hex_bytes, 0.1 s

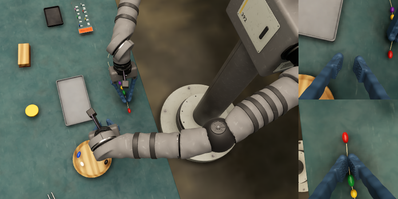R 29 1186 505, 12 92 -38, -95 0 -31, 0. L -50 1154 379, -6 84 54, 94 -14 31, 20. Camera 1203, 9 92 39, 99 -10 0

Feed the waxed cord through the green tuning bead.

8047FB809800800800FFF800800800800800800D6B
